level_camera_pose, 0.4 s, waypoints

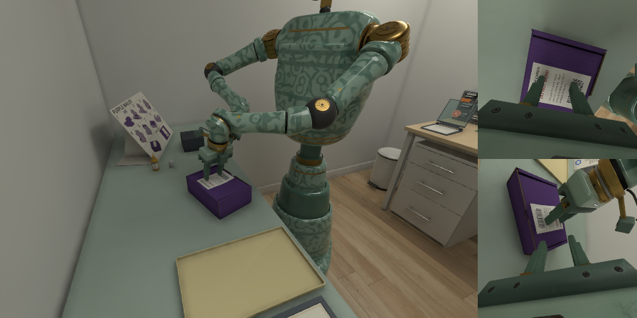R -70 361 788, -36 56 -75, -44 -81 -39, 40. L -97 421 692, -19 97 17, 75 3 66, 47. Base. Camera 1314, 0 46 89, 100 1 0
R482590447464556425456419461040 L476605423481597517575503566047 B500500500

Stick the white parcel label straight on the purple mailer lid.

R468584459479564426448429453040 L476607423481597517575503566047
